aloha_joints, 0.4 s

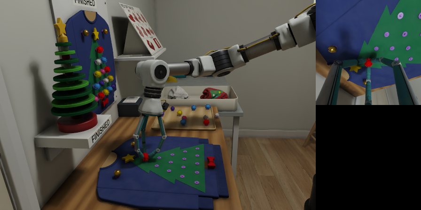R joints 65 18 -64 68 -116 81 103, 645 37 861, 13 23 -96, -50 85 13, 20, tips 0 -15 198, 13 8 199, -16 9 199. Torso joints 386. Base. Camera 466 717 1281, 17 -93 -32, -98 -16 -6
[1.129, 0.313, -1.109, 1.179, -2.016, 1.411, 1.789, 0.11, 0.000, -0.015, 0.198, 0.013, 0.008, 0.199, -0.016, 0.009, 0.199, 0.386, 0.000, 0.000, 0.000]

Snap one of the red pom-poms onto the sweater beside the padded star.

[1.112, 0.299, -1.118, 1.141, -2.026, 1.386, 1.770, 0.03, 0.000, 0.000, 0.193, -0.008, -0.005, 0.190, 0.007, -0.004, 0.190, 0.386, 0.000, 0.000, 0.000]
